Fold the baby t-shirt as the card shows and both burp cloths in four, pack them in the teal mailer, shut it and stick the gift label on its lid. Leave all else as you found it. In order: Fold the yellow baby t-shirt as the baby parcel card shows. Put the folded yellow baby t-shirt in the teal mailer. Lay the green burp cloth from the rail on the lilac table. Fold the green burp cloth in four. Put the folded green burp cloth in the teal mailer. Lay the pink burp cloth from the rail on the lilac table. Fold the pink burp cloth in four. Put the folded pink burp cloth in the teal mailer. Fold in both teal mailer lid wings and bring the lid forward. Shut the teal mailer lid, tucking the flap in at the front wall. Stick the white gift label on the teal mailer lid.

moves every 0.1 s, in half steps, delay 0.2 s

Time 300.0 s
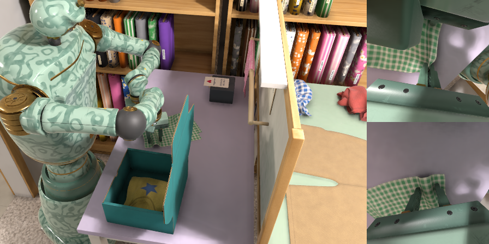C541 R472735485499600501402499479041e464652418 L458734507505600494402503479004e465685582

R493504499
R492502497500500500506
R492502497
R493502499
hold
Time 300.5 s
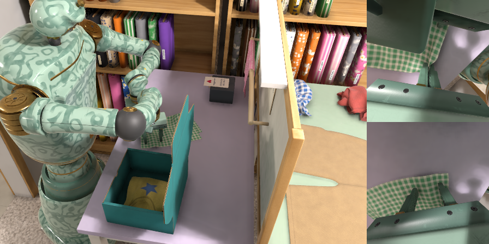C541 R470735485500600501402500479052e463652417 L458734507505600494402503479004e465685582

hold
hold
R499494499
R499490499
R500486497
R504486496
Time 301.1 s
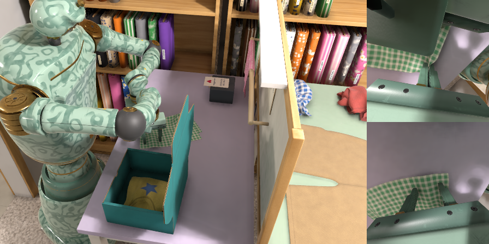C541 R470734485500600501402500479052e463651417 L458734507505600494402503479004e465685582

R510488493
R518494490
R527496487
R531498486
R530498487
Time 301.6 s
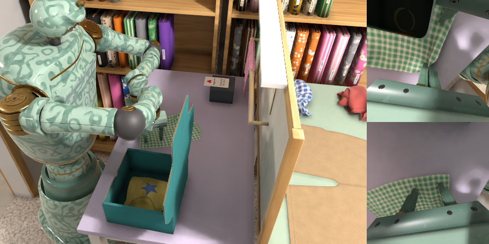C541 R472732483500600501402500479052e463649415 L458734507505600494402503479004e465685582

R525498489
R518502493499500499500
R510508496
R506510497
R504510499
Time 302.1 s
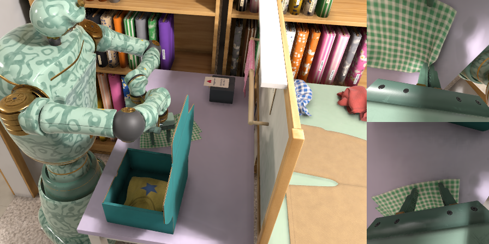C541 R479732480500600501402500479052e463650414 L458734507505600494402503479004e465685582

hold
hold
hold
hold
R500502500
R500504500
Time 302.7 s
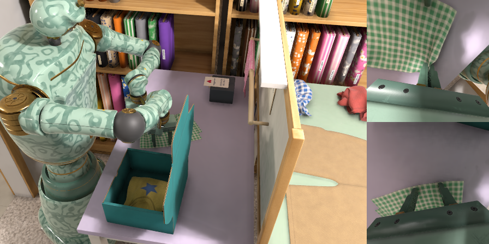C541 R480734480500600501402500479052e463651415 L458734507505600494402503479004e465685582

hold
R500504500
hold
R500504500500500500496
R500504500
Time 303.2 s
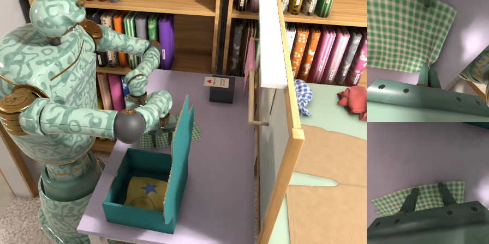C541 R480735480500600501402500479052e463651415 L458734507505600494402503479004e465685582

R503504500500500500494
R504506501
R506504503500500500496
R506504500
R506504500500500500495
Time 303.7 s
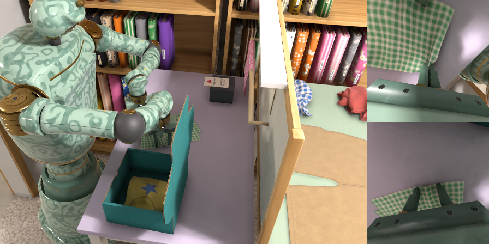C541 R481735480500600501402500479038e463652415 L458734507505600494402503479004e465685582

R506504500
R506504500500500500495
R506504500
R506504500
hold
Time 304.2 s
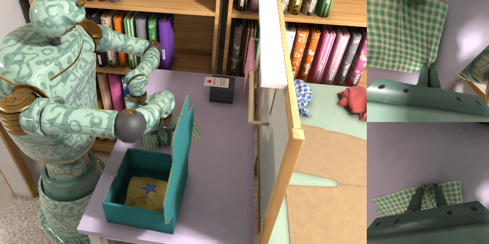C541 R482735480499600501402500479028e463652416 L458734507505600494402503479004e465685582

hold
hold
R500494500500500500503
R500490500499500499505
R499484499
R496480499500502497503
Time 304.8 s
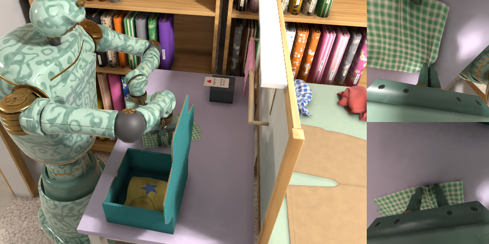C541 R483734481500600501402500479033e463651416 L458734507504600494402503479004e466685582

R490480499
R484486501500500500504
R473488504
R465488504500500500504
R462490504
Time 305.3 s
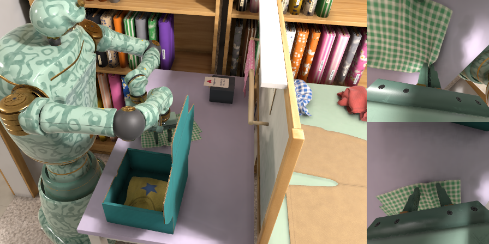C541 R480730481501600500402501479040e463648415 L458734507505600494402503479004e465685582

R462496504
R466500506
R466502506
R466506506501500499500
R466508506
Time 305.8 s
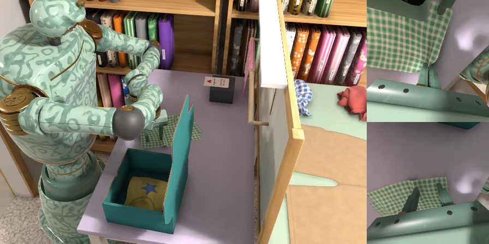C541 R470729482501600501402501479044e463648414 L458734507505600494402503479004e465685582

R469510506500500497500
R473508504500500497500
R479506504
R486504503501500499500
hold
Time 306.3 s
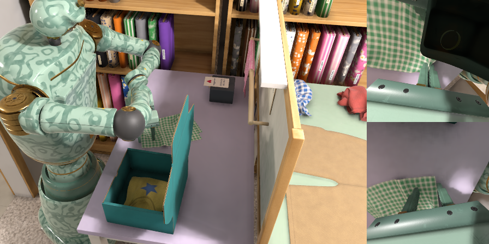C541 R463731483503600501402503480044e463649415 L458734507505600494402503479004e465685582

hold
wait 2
R500498500500494500500
R503494500499490501497
R508488500499486501500
R513484501499482501500
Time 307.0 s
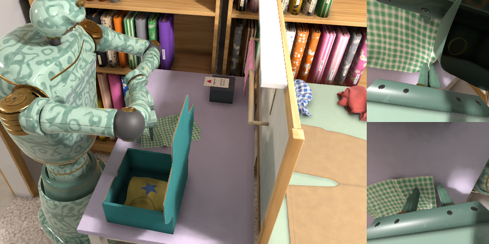C541 R463732483503600502403504477043e463649415 L458734507505600494402503479004e465685582

R514480500499480501500
R517480500499480501500
R520480500499480501500
R521482501499478501500
R521486501499478501500
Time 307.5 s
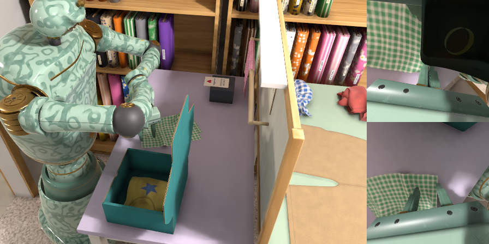C541 R466727483502600501408502461041e463645416 L458734507505600494402503479004e465685582

R520490500499476501497
R523494500499474501500
R525498500499472499500
R527500501499470499500
R528500503497468497500
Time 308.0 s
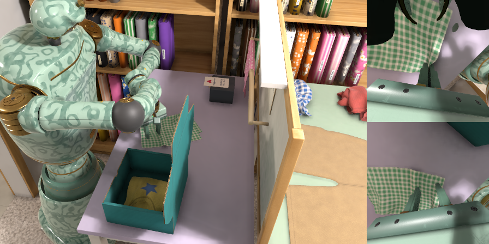C541 R472725484500600500419500442038e463642417 L458734507505600494402503479004e465685582

R531498503497466497500
R533498501500466497497
R535498501500466497500
R535500501497466497500
R534500503497466497500
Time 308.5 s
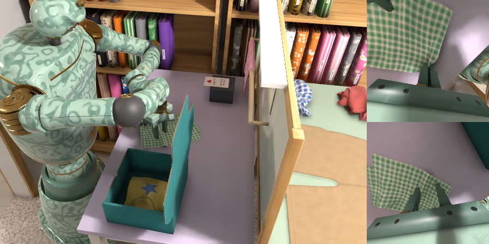C541 R480725484503600499439501421035e463641420 L458734507505600494402503479004e465685582

R534498503497466497500
R533498501500466497500
R531498503500466497497
R528500503499468496500
R525500503497470497500
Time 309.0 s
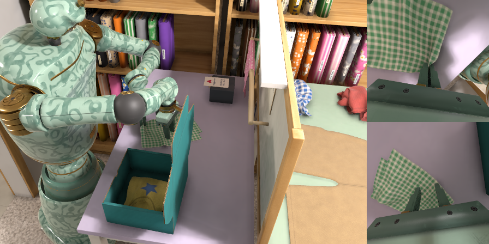C541 R489725485505600499466501406035e464641423 L458734507505600494402503479004e466685582

R524502501499472499500
R521506501500474500500
R521510501501474499500
R521514501500476497500
R523518500500476497500
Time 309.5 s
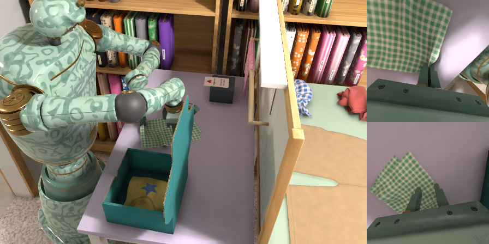C541 R496726485507600499492500400032e464643425 L458734507505600494402503479004e465685582

R520520500499478499500
R517520500500478500500
R513518501501480499500
R510514501501482499500
R507508501499486499500
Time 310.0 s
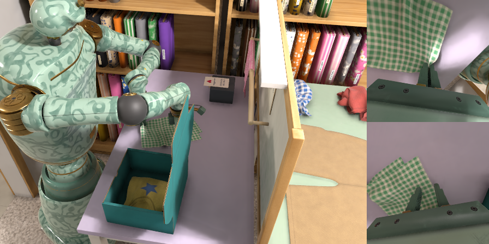C541 R501731485508600501513500401032e464647427 L458734507505600494402503479004e465685582

R503504500499492499500
R500500500
hold
hold
hold
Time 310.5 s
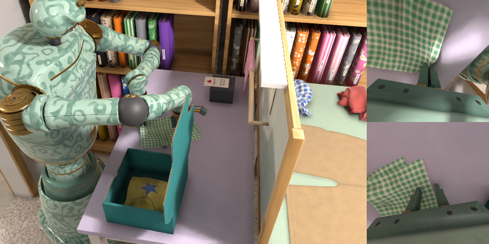C541 R503733486509600501521500402032e464648428 L458734507505600494402503479004e465685582

hold
R500500500
R500502500
R499504501
R497506500
R499504499
R500504500
R500504500
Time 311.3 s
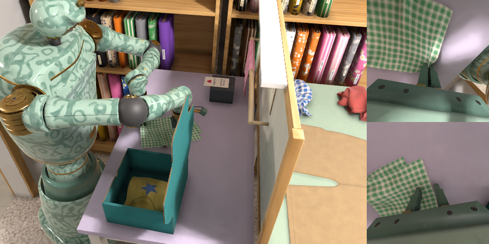C541 R503734486509600502521500402032e464649428 L458734507505600494402503479004e465685582

R500504500500500500496
R500502500
R500504503500500500495
hold
R500504503500500500496
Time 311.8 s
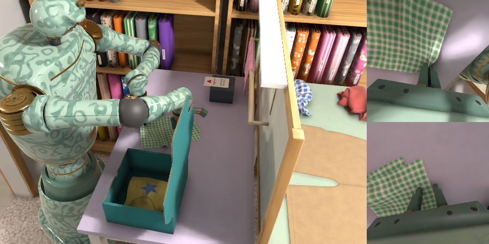C541 R503735486509600502521500402023e464650428 L458734507505600494402503479004e465685582

hold
R497504503500500500496
hold
R497504503500500500496
R499504504
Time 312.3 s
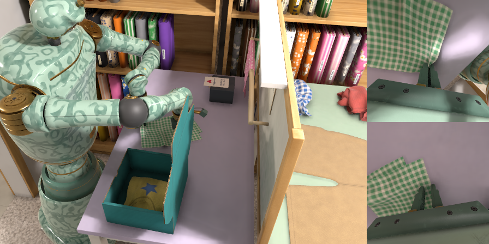C541 R503735486509600502521500402015e464650429 L458734507505600494402503479004e465685582

R499502504500500500497
hold
R497504503500500500497
R497504503
R497504503
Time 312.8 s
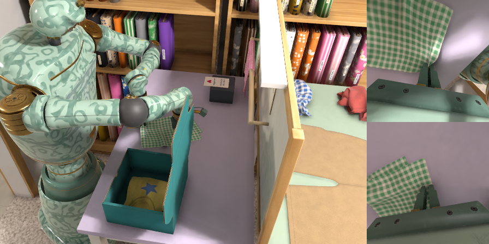C541 R503735487508600502521500402001e464650429 L458734507505600494402503479004e465685582

R499504504
R497504506
hold
hold
hold
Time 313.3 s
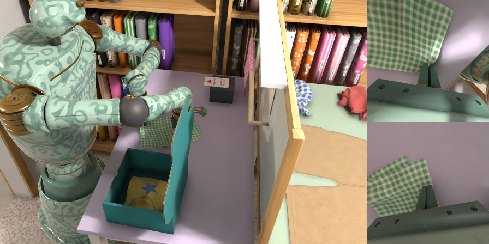C541 R503735488508600502521500402001e464650430 L458734507505600494402503479004e465685582

R500500500
R497500500
hold
hold
R500500500
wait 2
R499496501
R499490501500498500500
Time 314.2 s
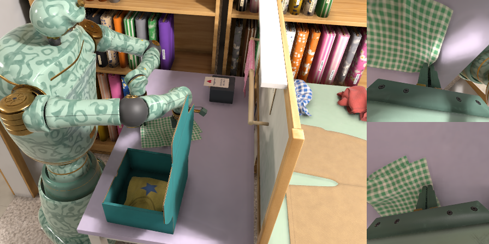C541 R502735488508600502521500402001e464650430 L458734507505600494402503479004e465685582

R497484503
R496478501
R496474504499498499500
R496472504
R494472506500498500500
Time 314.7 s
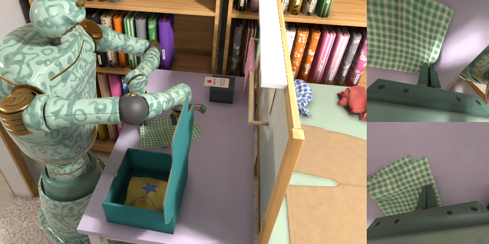C541 R502731488509600502522500402001e464647429 L458734507505600494402503479004e465685582

R496472504
R496472507
R494472508500498500500
R493472513
R493470513500498500500
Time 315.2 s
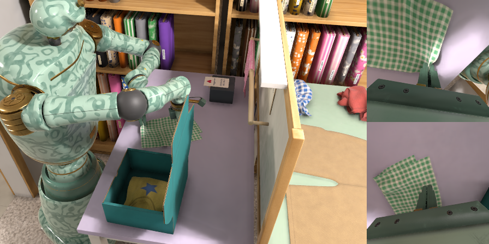C541 R501724490509600502523500403001e464643429 L458734507505600494402503479004e465685582

R493468516500498500500
R493468516
R494472517500498500500
R497476517
R497482517500498500500
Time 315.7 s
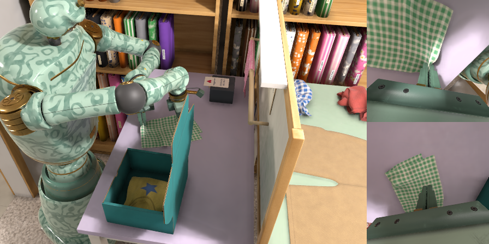C541 R499716494509600502525500403001e463638431 L458734507505600494402503479004e465685582

R497488517500498500500
R500494517500496500500
R503498517
R503500517500496500500
R503502517500496500500
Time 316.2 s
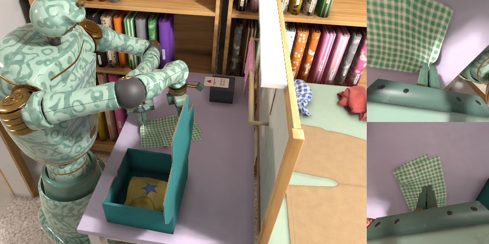C541 R499714498509600502527500404001e463637436 L458734507505600494402503479004e465685582

R503504514500496500500
R504504513
R504504510500496500500
R504506507
R501510501500496500500
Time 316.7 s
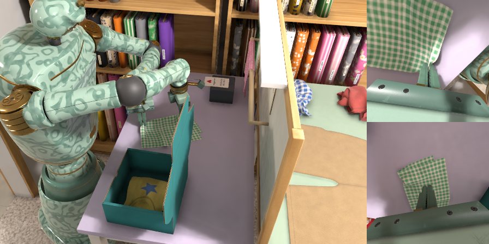C541 R501715502508600502530500405001e462639440 L458734507505600494402503479004e466685582

R503512494
R506514489501498499500
R507518484501498499500
R507522484500496500500
R507524484
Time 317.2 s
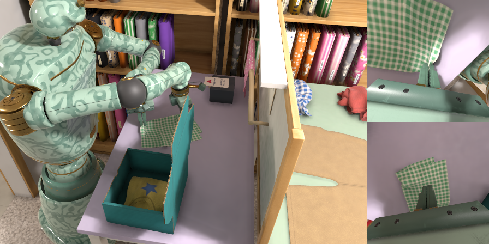C541 R502718500509600503533500405001e463642439 L458734507505600494402503479004e465685582

R506524486500498500500
R503524486
R503524489
R503522492
R501524493
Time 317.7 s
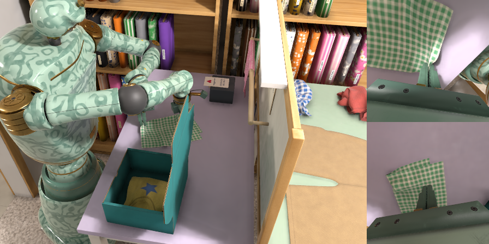C541 R503725497508600503534500406001e463646437 L458734507505600494402503479004e465685582

R501526493
R501524493
R500522494
R501516496
R500510497
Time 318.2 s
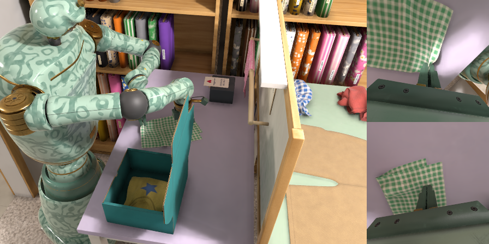C541 R504731495508600503534500406001e463650436 L458734507505600494402503479004e465685582

hold
hold
hold
R499496496500500500509
R499494490500500500519
R499494484500502500500
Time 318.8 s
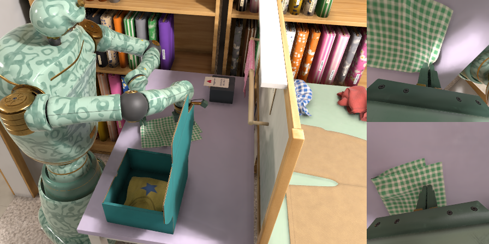C541 R504733495508600503534500406001e463650436 L458734507505600494402503479004e465685582

R497494483500504500505
R497496480500504500500
R496500479499504501504
R496504476500506503500
R496506479503506503504
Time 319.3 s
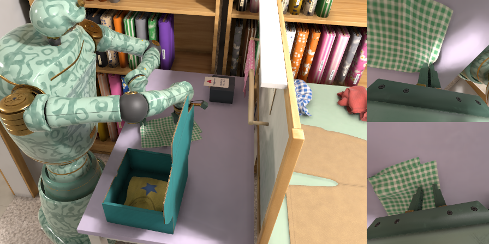C541 R504732491508600503532500405029e464649431 L458734507505600494402503479004e465685582

R497506480
R497504486501504501500
hold
hold
hold
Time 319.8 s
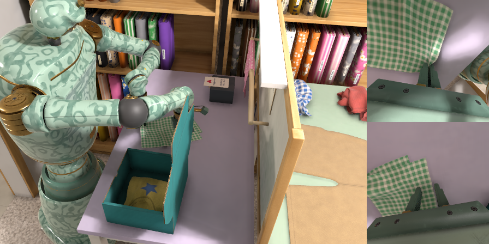C541 R503733486507600504528502404032e464649427 L458734507505600494402503479004e465685582

hold
R500502500
R500504500
R500504500
R500504500
hold
